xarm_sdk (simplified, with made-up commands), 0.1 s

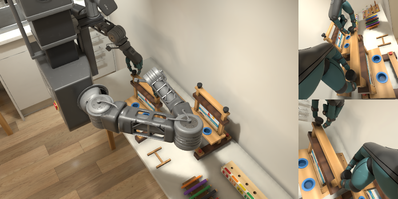R 388 -77 314, 0 0 -100, 73 68 0, 12, tips 15 27 124, 16 64 125, 6 45 63, -10 43 56. L 371 121 314, 0 -1 -100, -44 90 -1, 20, tips 15 -22 124, 15 -71 126, 7 -43 74, -10 -40 66. Base. Camera -153 -947 1366, 34 59 -73, 85 -52 -3
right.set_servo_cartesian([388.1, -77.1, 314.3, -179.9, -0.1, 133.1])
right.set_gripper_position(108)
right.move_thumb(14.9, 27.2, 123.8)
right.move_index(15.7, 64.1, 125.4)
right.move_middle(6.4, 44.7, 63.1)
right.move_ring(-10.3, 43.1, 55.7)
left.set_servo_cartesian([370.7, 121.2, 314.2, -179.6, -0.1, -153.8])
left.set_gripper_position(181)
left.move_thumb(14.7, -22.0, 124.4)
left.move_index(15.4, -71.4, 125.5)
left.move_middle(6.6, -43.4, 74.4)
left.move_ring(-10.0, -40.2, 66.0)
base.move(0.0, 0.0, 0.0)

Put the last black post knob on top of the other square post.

right.set_servo_cartesian([389.7, -77.0, 314.5, -180.5, -0.1, 122.1])
right.set_gripper_position(0)
right.move_thumb(17.1, 40.1, 120.6)
right.move_index(17.2, 51.8, 122.0)
right.move_ring(-10.3, 43.2, 55.7)
left.set_servo_cartesian([370.3, 121.4, 314.7, -179.6, -0.1, -153.8])
left.set_gripper_position(188)
left.move_thumb(14.8, -21.8, 124.4)
left.move_index(15.5, -70.4, 125.5)
left.move_middle(6.5, -43.6, 73.8)
left.move_ring(-10.0, -40.2, 66.1)
base.move(-0.2, 0.0, 0.0)
